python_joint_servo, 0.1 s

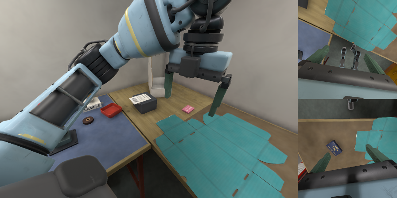R joints 127 52 -63 115 -74 116 -113, 438 -256 190, 0 0 -100, 0 100 0, 110. L joints 141 31 -70 98 -68 116 -104, 456 141 266, 0 0 -100, 0 -100 0, 110. Torso joints 315. Base. Head 41 32. Camera 210 60 419, 64 56 -52, 66 -75 0
right.servo_j([2.216, 0.901, -1.104, 1.999, -1.297, 2.019, -1.971])
right.gripper.move(0.110)
left.servo_j([2.464, 0.536, -1.222, 1.717, -1.190, 2.017, -1.824])
left.gripper.move(0.110)
torso.move(0.315)
base.move(0.000, 0.000, 0.000)
head.move(0.721, 0.550)

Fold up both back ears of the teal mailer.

right.servo_j([2.220, 0.906, -1.100, 2.011, -1.289, 2.020, -1.962])
left.servo_j([2.468, 0.539, -1.218, 1.730, -1.183, 2.017, -1.813])
base.move(0.045, 0.001, -0.032)
